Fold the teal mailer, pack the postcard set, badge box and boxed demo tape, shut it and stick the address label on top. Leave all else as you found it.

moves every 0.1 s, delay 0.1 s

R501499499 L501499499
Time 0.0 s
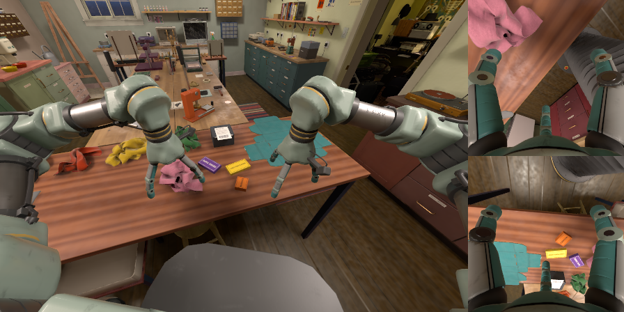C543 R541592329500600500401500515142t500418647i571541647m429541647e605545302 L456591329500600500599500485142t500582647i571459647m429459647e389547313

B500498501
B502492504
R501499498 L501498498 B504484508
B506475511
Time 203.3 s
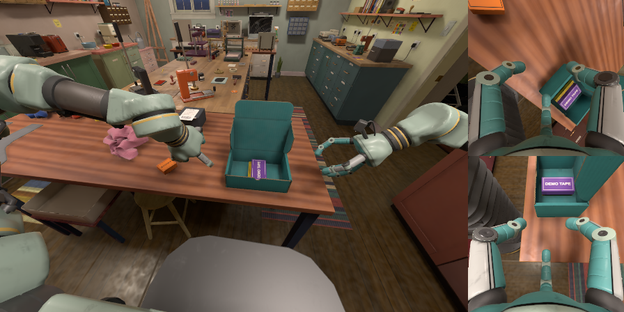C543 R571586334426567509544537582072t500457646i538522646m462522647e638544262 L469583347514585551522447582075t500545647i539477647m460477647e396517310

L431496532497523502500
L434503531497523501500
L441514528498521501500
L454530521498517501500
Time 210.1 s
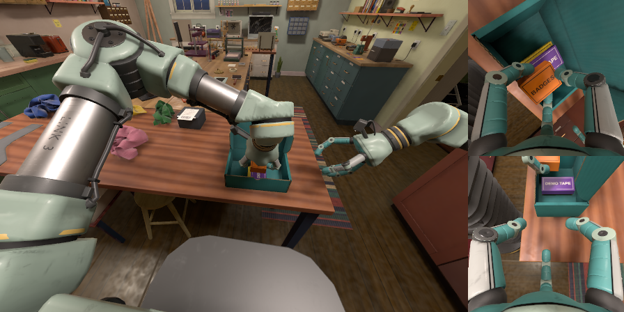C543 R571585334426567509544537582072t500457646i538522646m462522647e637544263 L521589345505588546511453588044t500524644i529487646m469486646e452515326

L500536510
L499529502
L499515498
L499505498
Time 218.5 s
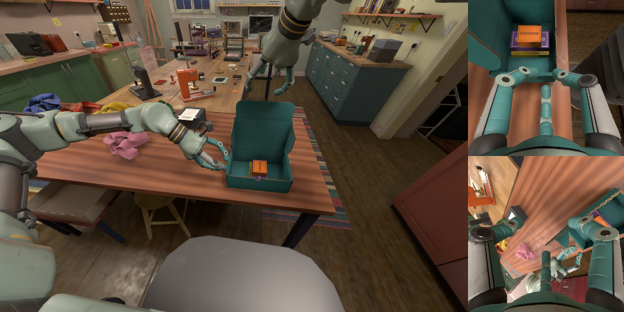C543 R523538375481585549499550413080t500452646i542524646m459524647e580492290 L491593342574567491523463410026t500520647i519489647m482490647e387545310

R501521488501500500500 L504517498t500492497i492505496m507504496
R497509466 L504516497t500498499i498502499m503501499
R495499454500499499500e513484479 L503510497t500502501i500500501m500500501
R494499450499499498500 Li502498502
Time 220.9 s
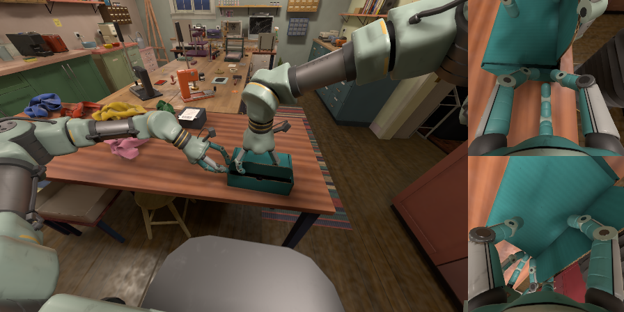C543 R518591341505599516492516402082t500452646i542522647m458531647e570500300 L492597344575566492523463410020t500517647i517490647m485491646e389549313

R502507497m504482499 Lt500506502
Ri498513499m504481499
Rm505480499
Ri499514500m505479499
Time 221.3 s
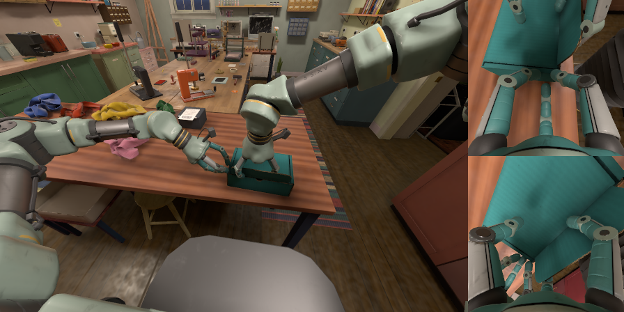C543 R518593339505598520493521402081t500452646i541521646m458529647e570499300 L492597344575566492523463410020t500518646i516490647m485491646e389549312

Rm505478499
Ri499515500m505478499 L502507495
R503499501m505477498 L501500497500501501500t500506503
Ri499516499m505476497 L500493499e502493501
R502499500m504480497 L503489502501506501500t500503501
R500498497m503491498 L505488502501510501500t500497498
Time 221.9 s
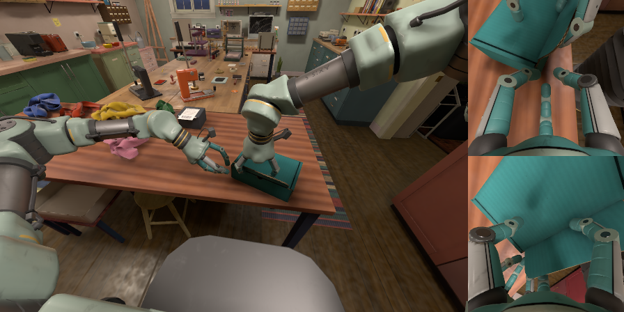C543 R519593339505598520491521403077t500452646i540529646m460512646e570499299 L492596343574566491522462410024t500523649i516491647m485491646e388548312

R499498496i500509500m502496499 L506496500500509501500t500495498
Ri501505500m501499499 L504503499
R500498499i502502501m500502500 L503510499
R501495499500499500500i501501500m500503500 L503513498
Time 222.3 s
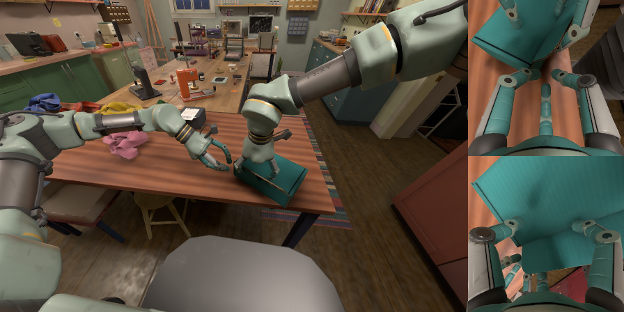C543 R518592339504598520489521403078t500452646i540533646m460510646e570499299 L493596344573567484514462408021t500518647i516491647m485491646e392547315

R501487499497491496500i501500501m499505501 L502510498
R501478499494484490500i501498501m498505501
R503468502492486485500i501497501m498506501
R506462504491494482500i501496500m499507500
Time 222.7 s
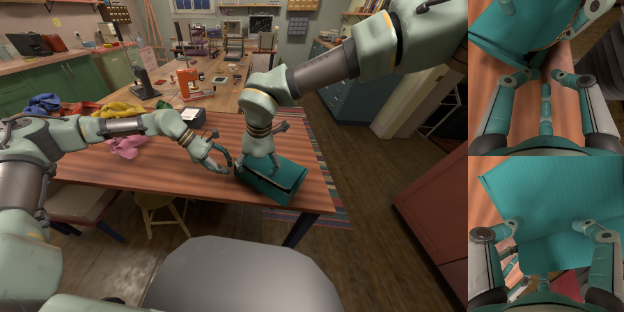C543 R518587339509598516503516401080t500452646i541532647m459515646e568497298 L493599344573567484514462408020t500518647i516491647m485491646e392549315

R509459508492502479500i500496500m500507500
R511460511493505477500i500496500m500505500
R513462513494506477500i500496500m500503500e449499498
R513467513496506479500e458507503
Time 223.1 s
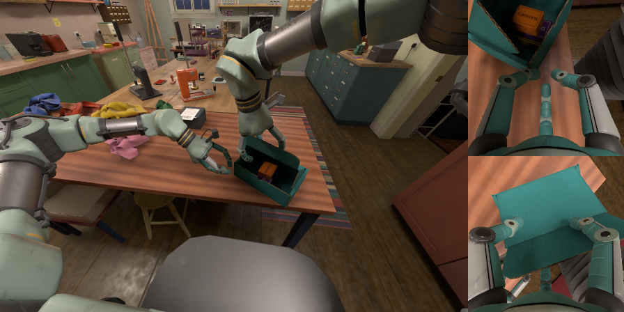C543 R522573342535593506504505400081t500452646i542527647m459523647e553492295 L493599344573567484514463408020t500518647i516491647m485491646e392549315

R510479508498505486500e474508505
R506491502499502493500e487507504 L502499499
R503497499
Ri500499500
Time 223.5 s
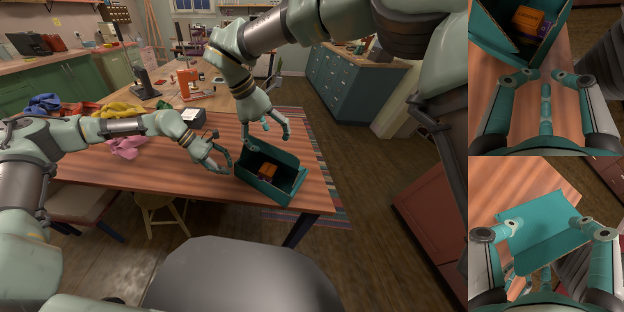C543 R526566345550587501500501400081t500452646i542525647m459524647e543493295 L494600344573567484514462408020t500518647i516491647m485491646e392549315

hold
hold
hold
R502500498
L502498498
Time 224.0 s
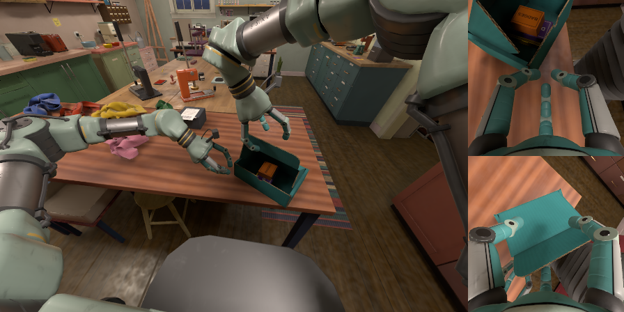C543 R526566345550586501500501400081t500452646i542524647m459524647e543493295 L494599344573567484514462408020t500518647i516491647m485491646e392549315

R502499497
hold
hold
hold
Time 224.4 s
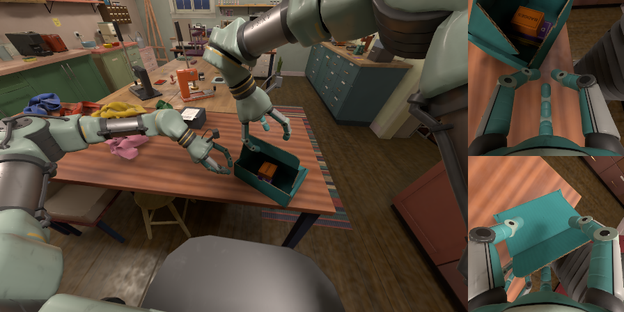C543 R526566345550586501500501400081t500452646i542524647m459524647e543493295 L494599343573567484514463408020t500518647i516491647m485491646e392549315

L493492509493488507500t500504500i503498500m496498500
L486486520485475514500t500512500i511494500m489494500
L483481527480466519500t500520500i518490500m482490500
L486484527479465519500t500525500i522488500m478487500
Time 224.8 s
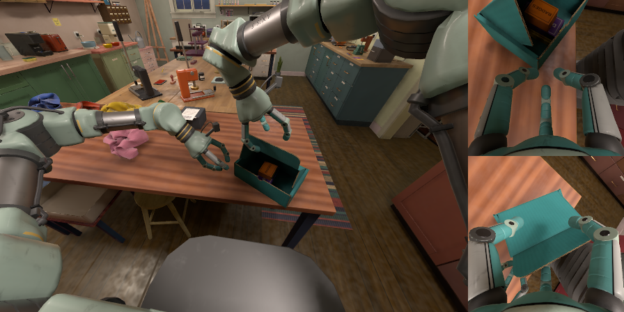C543 R526566345550586501500501400081t500452646i542524647m459524647e543493295 L490596348568573489535455418035t500526647i521487647m479488646e393545315

L495488527479465519500t500526500i524487500m476486500
L505494527478465519500t500526500i524486500m476486500e540469518
L514499527478465520500t500526500i524486500m476486500
L520502526479465520500t500527499i524486499m476486499
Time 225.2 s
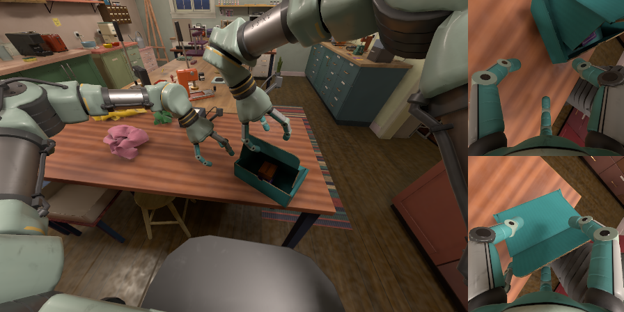C543 R526566345550586501500501400081t500452646i542524647m459524647e543493295 L489594359552585494575451457100t500559647i550471648m450471647e401533318

L523504525479465520500t500518499i517490499m483490499
L525504523479464520500
L527504519479464519500t500503500
L528503515481467518500
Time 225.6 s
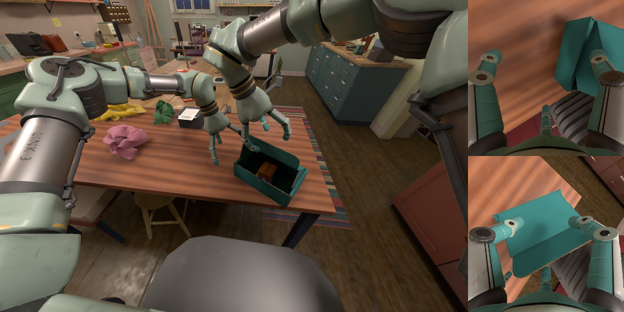C543 R526566344550586501500501400081t500452646i542524647m459524647e543493295 L496596368533594487594468508142t500581647i571459647m429459646e424526326

L520501508487478512500
hold
hold
L499499498501500500500
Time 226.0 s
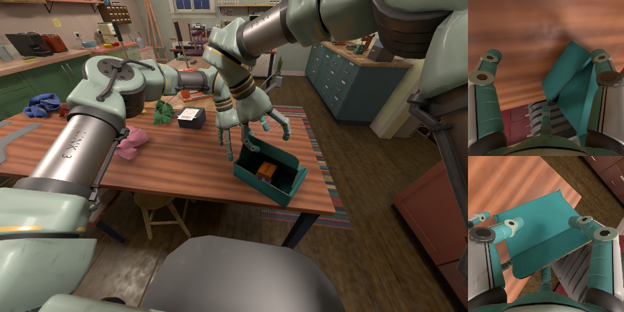C543 R526566344550587501500501400081t500452646i542524647m459524647e542493294 L502597371524595480592484536142t500582647i571459647m429459646e442527329

hold
hold
hold
Lt500504497i504498498m496498498
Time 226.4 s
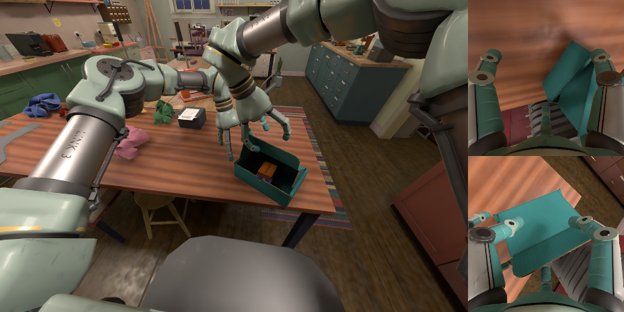C543 R526566344550586501500501400081t500452646i542524647m459524647e542493294 L502597371524595481592484536142t500582647i571459647m429459646e442527330

Lt500514492i513493493m487493493
Lt500522485i520488486m480488486
Lt500523483i520488484m480488484
Li514492488m486492488
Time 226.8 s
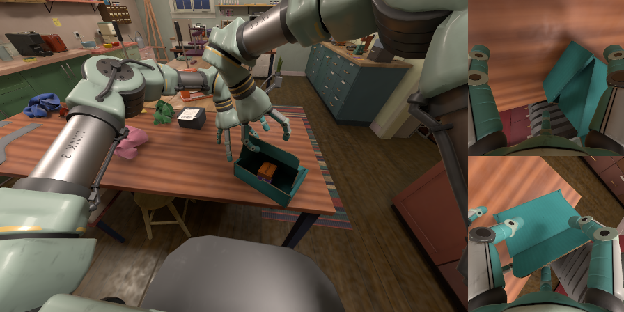C543 R526566344550586501500501400081t500452646i542524647m459524647e542493294 L502597371524595481592484536142t500600636i585451638m415451638e442527330

Lt500506494
hold
hold
L506505494t500495503i496502503m504502503
L511512489t500495504i495503503m505503503
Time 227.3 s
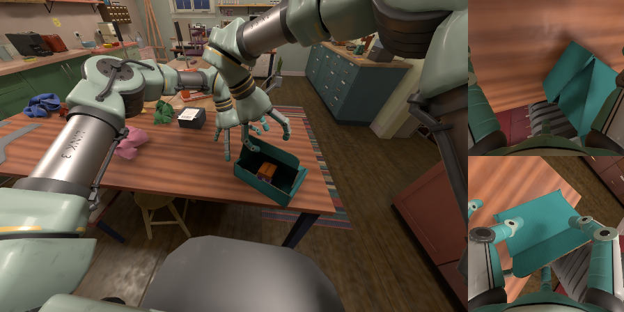C543 R526566344550586501500501400081t500452646i542524647m459524647e542493294 L502597371524595481592484536142t500609627i595445629m405445629e442527330

L513517488t500495504m505503504
L510516491t500495504i496502502m505503503
L506511494t500495504i495503503m505503503
R501499499 Lt500499500i499501501m501500500
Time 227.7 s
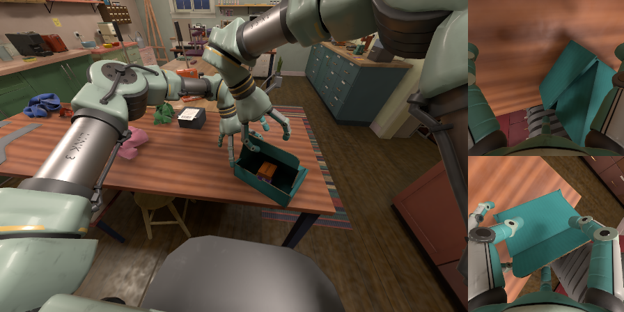C543 R526566344550586501500501400081t500452646i542524647m459524647e542493295 L505602368524595481592484536142t500603632i589449633m410448633e443529330

Lt500495503i491505506m507504505
Lt500498502i499501501m501501501
Lt500497502i493504504m507504505
R501499498500501500500 Lt500500501i498501502m502501502
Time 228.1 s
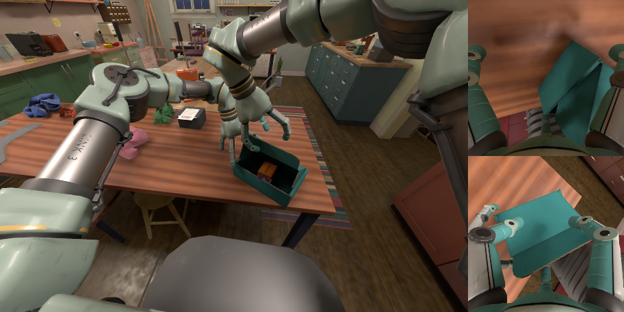C543 R526566345550586501500501400081t500452646i542524647m459524647e542493295 L506604368524595481592484536142t500598635i584452637m416452637e443530330

R502499498500502500500 Lt500492506i492505507m509505507
R502500497500504500500e503506506 L500499499t500491507i493504506
R503500497500505500500e505508508 L500500499t500489508i497502503m503502503
R503501496500506500500e506509508 Lt500497502i497502502m499499499
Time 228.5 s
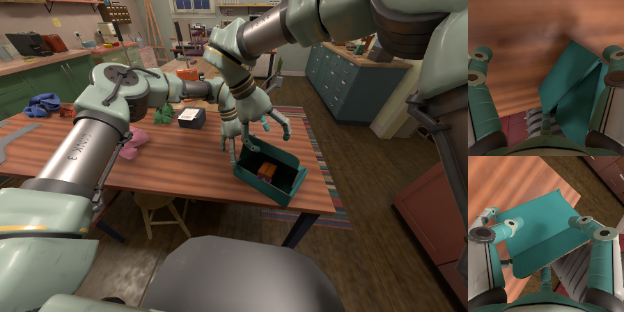C543 R526566344550586500498501400081t500452646i542524647m459524647e543493295 L506604368524595481592484536142t500592640i578455642m422455642e443530331

R503500497500506500500e505508507 L501501498t500500499i496502501m504503502
R503501496500506500500 Lt500497500i490505504m512507505
R503500497500505500500e504508507 Lt500492503i486508506m517510508
R502500497500504500500e504509507 L500499498500499501500t500491504i488507505
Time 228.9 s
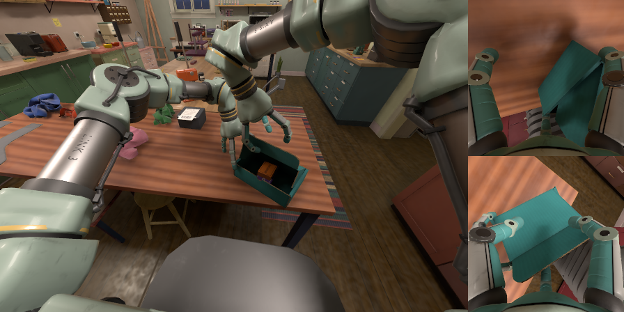C543 R527567343550586496490501401081t500452646i542524647m459524647e545495297 L506604368524595481592484536142t500590641i572458645m423456642e443530331

R501500498 L495499498500496501500t500488506i488507505m515509507
R500501499500499500500 L490499496500493500500t500487506
R498501500500495500500 L483500494501488500500t500489505i499500501m507509505
R496501501500492500500 L479501491501485500500t500491504i505497499m503508503
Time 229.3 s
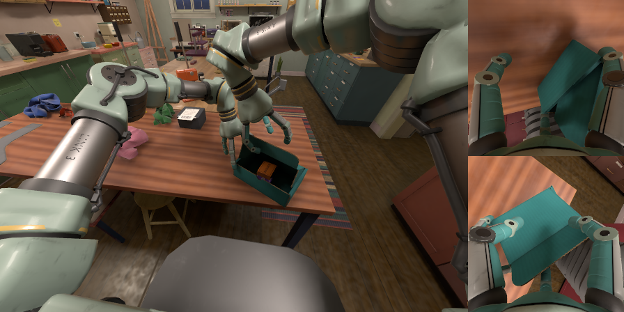C543 R527567343550586494487501401081t500452646i542524647m459524647e546497298 L504603367524595481591485540142t500590642i558467651m429455645e441529330

R496501501500491500500 L476501488500482501500t501493503i507496498m502508503
R496501501500491500500 L476501485500480501500t501494503i507496498m503507503e469490491
R497502502499491500500 L476501483500480501500t501494503i506497498m503505502e469488489
R497502502499491500500 L478501482500480500500
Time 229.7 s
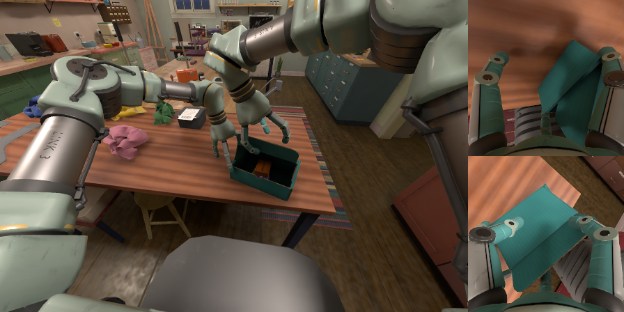C543 R526568344550586499497501400081t500452646i542524647m459524647e546497298 L497604364528595487580484558142t500590642i564463650m425456644e429526328

R497502501499492500500 L480501483500482500500t500494503i503498499m504503502
R497501501500493500500 L484500484500484500500i503498499m503503502
R498501501500495500500 L488500487499488501500e483500494
L493500490499492501500t500495502e488506498
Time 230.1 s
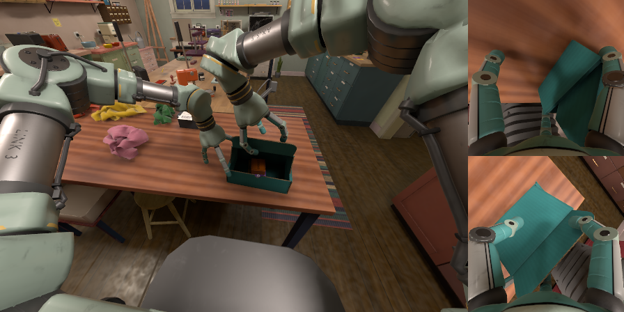C543 R524569345551586504508500400081t500452646i542524647m459524647e545497298 L490604359531595494565483574142t500591642i568460648m425456644e419521323

R501499499500498501500
R501499499 Li501500499
L500500498
Lm503503502
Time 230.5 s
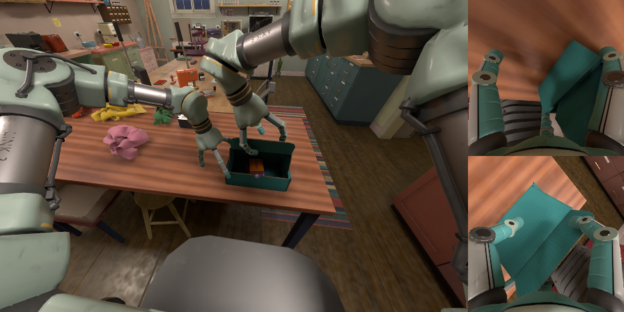C543 R524570346550587505511499401081t500452646i542524647m459524647e546497299 L488604357531595496560484579142t500591642i569460648m425456644e415522322

hold
hold
Re502506504
Re505509507
R502498498501501500500e509511509
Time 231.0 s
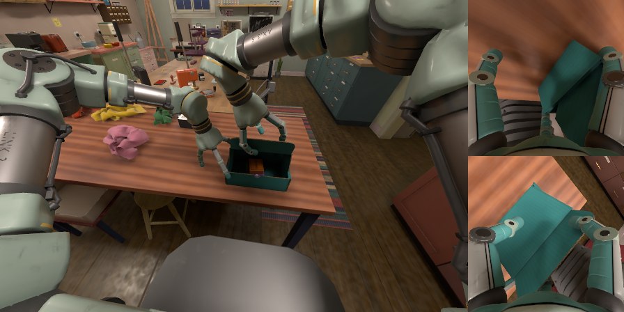C543 R524569346550587505511500401081t500452646i542524647m459524647e546497299 L488604357531595496560484579142t500591642i570460647m424456644e415522322

R502495498508506502500e514505505
R502491497517512505500
R502486498524511504500
R502483499528506500500
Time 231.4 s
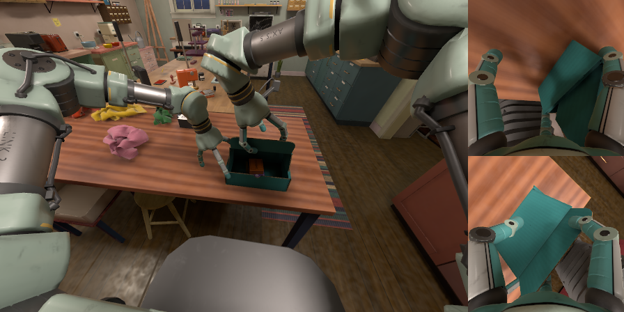C543 R524568346548587512502513401081t500452646i542524647m458524647e551498300 L488604357531595496560484579142t500590642i570460647m424455644e415522322

R501483501530501497500
R501483503532500495500
R501486505533500495500m501497500
R502489506534501495500i499503500m501495500
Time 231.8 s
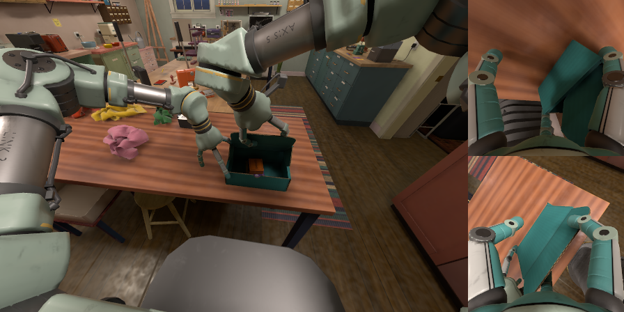C543 R525562348551574543502549413082t500452646i542521647m457529647e554492295 L488604357531595496560484579142t500590642i570460647m424456644e415522322

R502494507535501495500i499504499m502493500
R503498508536501495500i498505499
R503502509535500495500i497506500m502492500
R503503509533500496500m501492500
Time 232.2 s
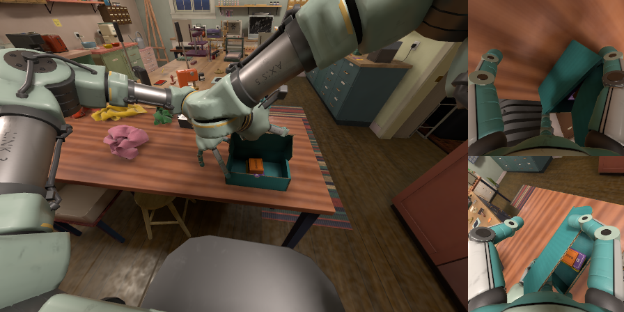C543 R525559352556541572507584446081t500452646i543522646m459527646e543489292 L488604357531595496559484579142t500591642i570460647m424456644e415523323

R502502506523500497500
R502501503i496506500m500493500
hold
R502500500502501501500
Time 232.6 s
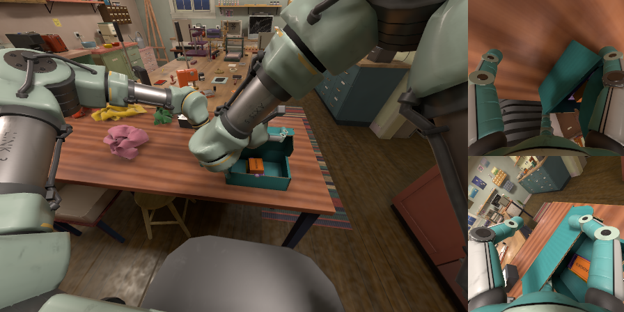C543 R525559353557525578510592463081t500452646i543523646m459524647e536491292 L488604357531595496559484579142t500591642i570460647m424456644e415523323

Ri496506500
Ri496506500
hold
R500501496499500501500i495506500
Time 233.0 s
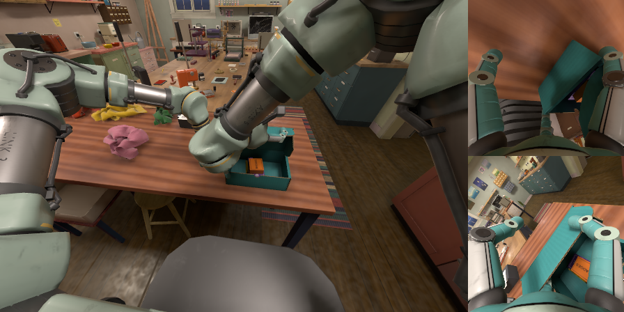C543 R525559353557524579510593464080t500452646i542523646m458524647e535491292 L488604357531595496559484579142t500591642i570460647m424456644e415523323

R498504487495499500500
R495507479492496501500i495506500
R492508473489491504500
R490509471487486507500
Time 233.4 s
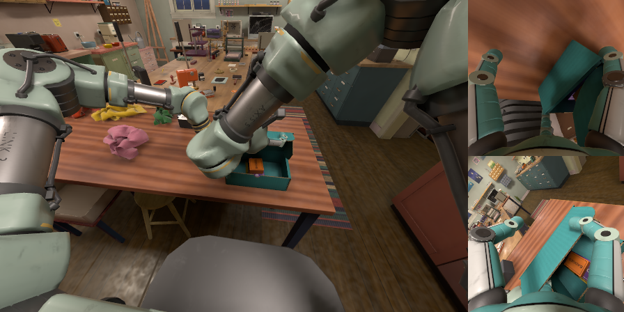C543 R524561348554530579512590458080t500452646i541526646m459523647e536490291 L488604357531595496559484579142t500591642i570460647m424456644e415522322

R490509470484481510500
R490509472481478512500m501496499
R490509475476478512500i498501500
R490509479472480512500m501497499
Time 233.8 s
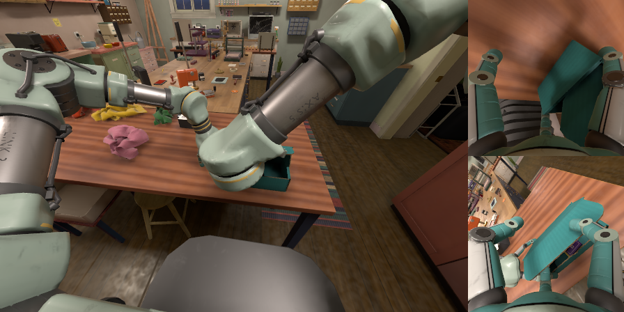C543 R519566338530552580515580443080t500452646i539528646m458522647e551488291 L488604357531595496560484579142t500590642i570460647m425455644e415523322

R490509484470484511500i499500501m501498500
R492506489474488510500i500500501m501499500
R495503494484493506500i500500501m501500500
Ri499500500
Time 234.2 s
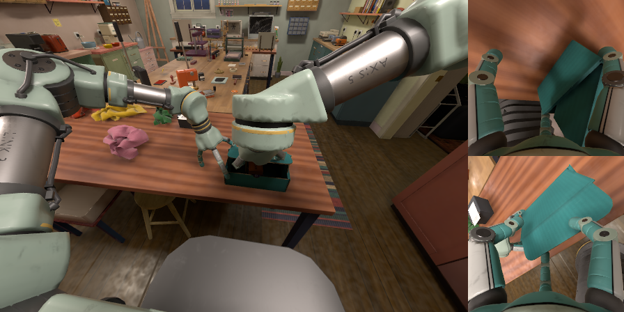C543 R515570333508579561519559421080t500452646i542525647m458522647e573494294 L487604357531595496560484579142t500590642i570460647m425455644e414523322

hold
R500499498500501501500i498500499
Rm500500499
hold
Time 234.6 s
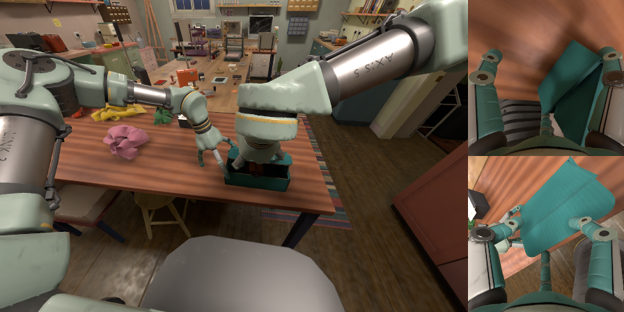C543 R514570332506581559519557420079t500452646i541524647m459523646e576495295 L488604357531595496560484579142t500590642i570460647m425455644e415523322

R501500498499503502500
R500502496496509505500m500501501
R500504495494513506500
R500507498494512503500i500501500m500500501
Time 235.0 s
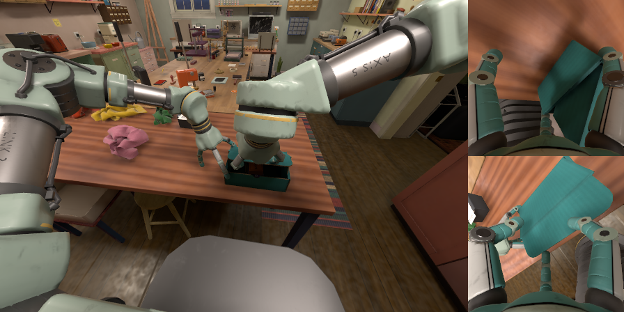C543 R514571332507583556512555417080t500452646i540524646m459525646e576496295 L488604357531595496560484579142t500590642i570460647m425455644e415523322

R500509503495509500500i501501500
R501511507496506498500
R502512511497505498500i501502500m500496500
R503514514497505497500
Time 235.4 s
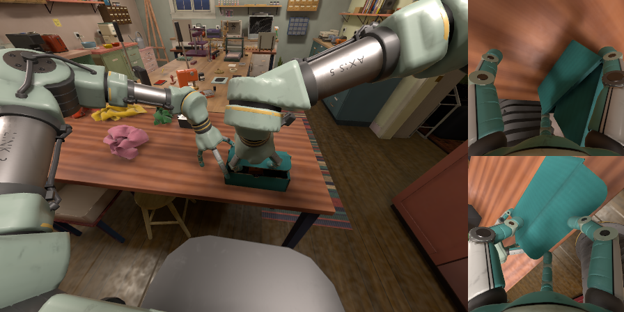C543 R515574332512586549503549413081t500452646i541523646m459529647e573498298 L488604357531595496560484579142t500590642i570460647m425455644e415523323

R504514517497504498500m500493500
R505512520497502499500m501492500
R506511521493503501500i501503501
R507511522485508503500i501503501m502490500
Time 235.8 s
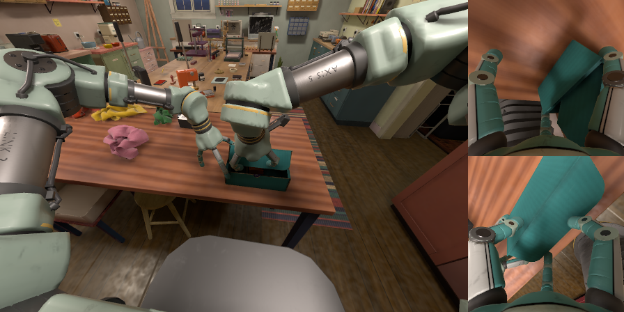C543 R516579338517588544501545410082t500452646i541523646m458529647e571502301 L488604357531595496559484579142t500591642i570460647m425455644e415523323

R506511519482510505500m502490499
R505507512488507504500m501491499
R503502504495503502500i500499500m501492500
Rm501493500
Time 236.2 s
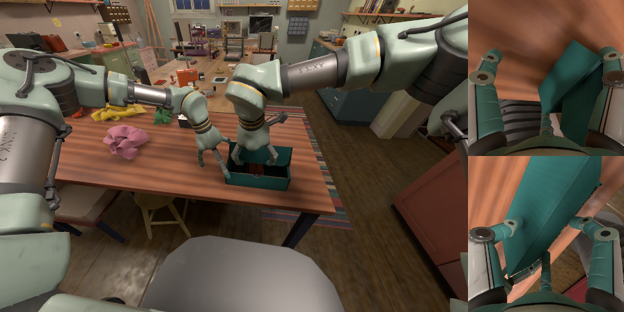C543 R517583343516595526491527404082t500451646i542526647m458524646e572508304 L488604357531595496559484579142t500591642i570460647m424455644e415523322

Rt500502501i499498500
Rt500503500i497498499m504497499
R502500501498501502500t500507500i493495499m508496499
R503502503492502506500i493496499m508496499
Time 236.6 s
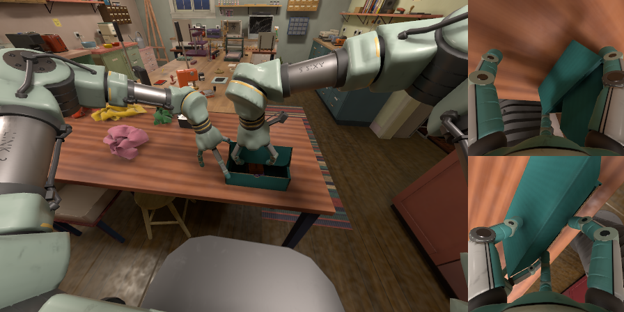C543 R517583343516595525491527404079t500451647i541524646m459523646e572508305 L488604357531595496559484579142t500591642i570460647m424455644e415522322

R503503505486503510500t500506500
R504505506483503513500t500504500i498498500m505496500
R503507505485502511500t500503500i500498501m503495500
R502509501494501507500i501499500m500497500
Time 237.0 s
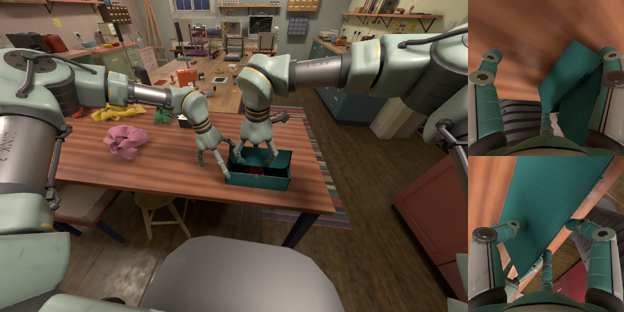C543 R518584345503600507485507401072t500455646i537523646m464524647e577515307 L488604357531595496559484579142t500591642i570460647m424456644e415523322

R500513496503500502500t500499500i502499500m499497500
R500517493510500499500i502499500m498497500
R500519492511500498500
R500517492510500499500i502498500
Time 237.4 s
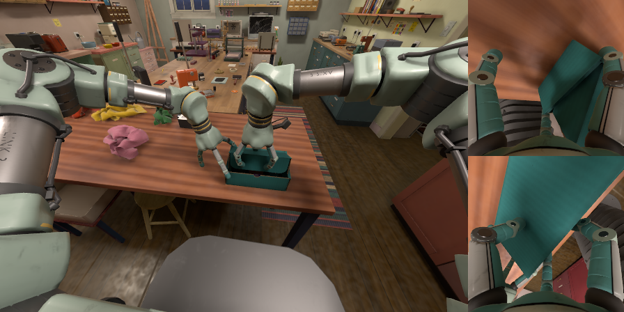C543 R518588344503599514485514402074t500455646i538525646m463525647e579517307 L488604357531595496559484579142t500591642i570460647m424456644e415523323

R499513493507500499500t500499501m499497500
R500508496i501498500
hold
hold
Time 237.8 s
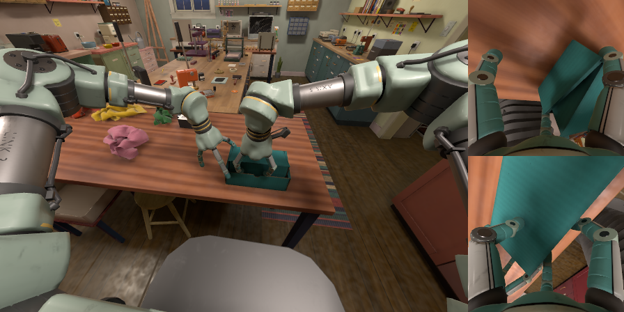C543 R517592342504597522485523404077t500453646i540525647m462526647e579517307 L488604357531595496559484579142t500591642i570460647m424456644e415523323

hold
R500502497494500501500i501498500m499497500 Lt500497501m502502501
R500502495489500502500t500498500i502499500m497498500 Lt500499500m501500500
R500502494483500503500t500497500i504500500m495499500 Lt500501499i501499499m499499499
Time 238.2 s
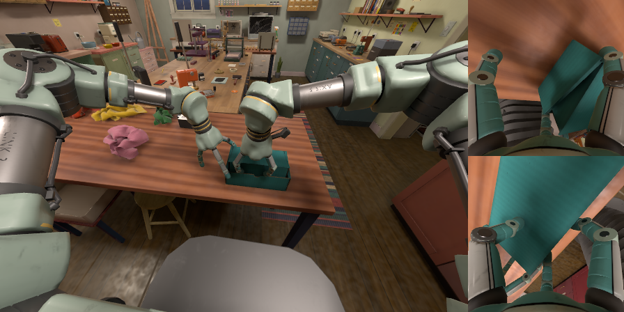C543 R517593342504598519485520403078t500453647i540525647m461526647e579518308 L488604357531595496559484579142t500591642i570460647m424456644e415523323

R500502493479500504500t500497500m495500500 Lt500503498i503498498m497499498
R500502494477500504500t500497500m496500500 L501498499t500504498i504498498m496498498
R500503495478500503500 L501496499t500506496i509495494m494497496
R500503496484499502500 L500494499t500508493i513492490m490495491
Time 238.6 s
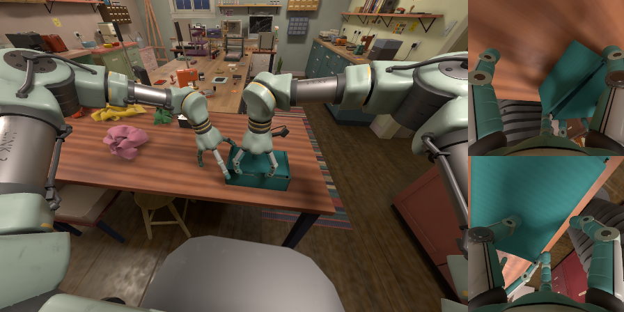C543 R517593339499600495484495401086t500447646i543525647m456525647e579521309 L488604357530595496559485579142t500595639i573458645m421454642e415523322

R500500496491499502500t500502500 L499490499t500504496m493497494
R500493496497499501500 L495480499m496498496
R500488496500500500500t500503501 L493471499t500499501
R500488497t500502500 L494475499
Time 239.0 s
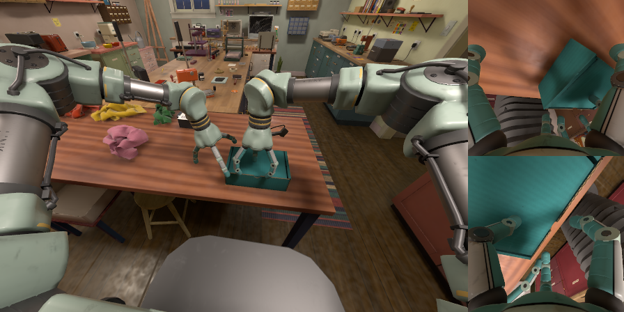C543 R517593338498599485485484402086t500448646i543525647m456525647e577524310 L486600357530595496560485579142t500600634i585451636m414450635e414521321

Rt500501500 L497487499m501500500
hold
Rt500499500
L501499499
